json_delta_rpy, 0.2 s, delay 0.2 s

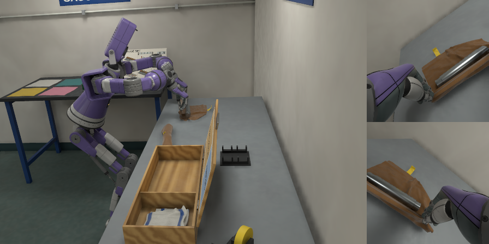R 539 -108 940, -12 -1 -99, 99 8 -12, 0, tips 14 41 126, 22 50 126, 4 49 127, -12 47 122. L 513 131 932, -12 -1 -99, -99 -8 12, 0, tips 12 -44 125, 21 -47 125, 2 -48 126, -12 -47 122. Base. Camera 794 -2087 1628, -12 92 -37, 99 10 -6

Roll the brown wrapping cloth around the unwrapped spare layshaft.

{"right": {"position": {"x": 12.9, "y": 1.7, "z": -0.9}, "rotation": {"roll": 0.2, "pitch": 2.2, "yaw": 0.0}}, "left": {"position": {"x": 12.2, "y": 0.8, "z": 0.0}, "rotation": {"roll": -0.1, "pitch": 2.6, "yaw": 0.0}}}
